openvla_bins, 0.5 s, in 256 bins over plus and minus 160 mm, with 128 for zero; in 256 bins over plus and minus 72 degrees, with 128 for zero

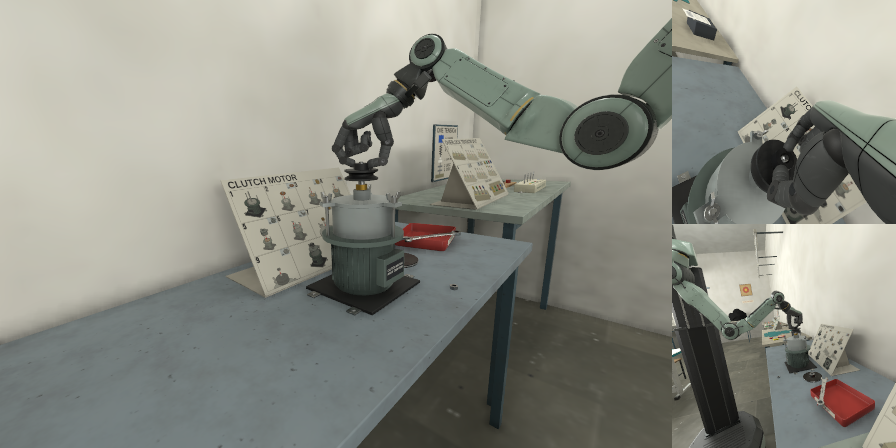R 55 -125 709, -6 96 26, -97 -11 19, 14, tips 23 33 129, 23 77 131, 8 54 76, -14 52 68. Base. Camera 337, -4 -97 -24

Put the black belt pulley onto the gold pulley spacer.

128 136 130 128 128 128 0 128 127 128 128 129 128 128 128 128 128 128 128 128 128 128
